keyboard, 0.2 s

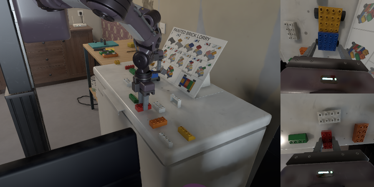R 14 444 746, 0 100 1, 43 1 -90, 30. L 66 414 1058, -1 100 0, 90 1 44, 75. Base. Camera 475, 0 46 89, 100 0 0

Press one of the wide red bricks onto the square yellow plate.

R> d2 r35 w23 e6 x11 L> a3 r19 w12 e4
